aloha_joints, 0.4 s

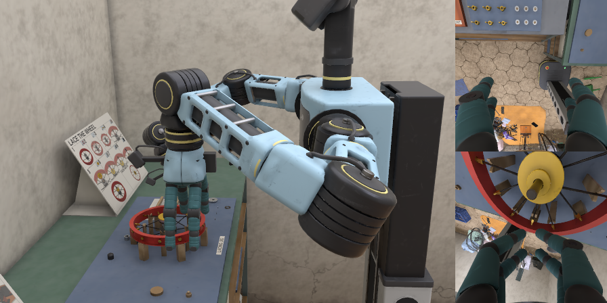R joints 94 44 -113 89 -59 85 -65, 410 -192 138, -47 17 -86, 15 -95 -28, 13, tips 18 -15 131, 19 14 132, -19 14 131, -19 -14 131. L joints 98 88 -71 128 -73 111 -48, 332 340 333, 0 0 -100, 0 -100 0, 112, tips 19 66 131, 19 -66 131, -19 -66 131, -19 66 131. Torso joints 757. Base. Camera 202 1058 683, 8 -95 -30, -100 -8 -2
[1.707, 1.543, -1.241, 2.228, -1.271, 1.934, -0.830, 1.00, 0.019, 0.066, 0.131, 0.019, -0.066, 0.131, -0.019, -0.066, 0.131, -0.019, 0.066, 0.131, 1.648, 0.770, -1.974, 1.553, -1.035, 1.485, -1.142, 0.12, 0.018, -0.015, 0.131, 0.019, 0.014, 0.132, -0.019, 0.014, 0.131, -0.019, -0.014, 0.131, 0.757, 0.000, 0.000, 0.000]

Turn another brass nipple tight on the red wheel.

[1.715, 1.536, -1.233, 2.220, -1.262, 1.946, -0.827, 1.00, 0.019, 0.066, 0.131, 0.019, -0.066, 0.131, -0.019, -0.066, 0.131, -0.019, 0.066, 0.131, 1.824, 0.576, -2.120, 1.711, -1.111, 1.304, -0.140, 0.12, 0.018, -0.015, 0.131, 0.019, 0.015, 0.132, -0.019, 0.014, 0.131, -0.019, -0.015, 0.131, 0.753, 0.000, 0.000, 0.000]
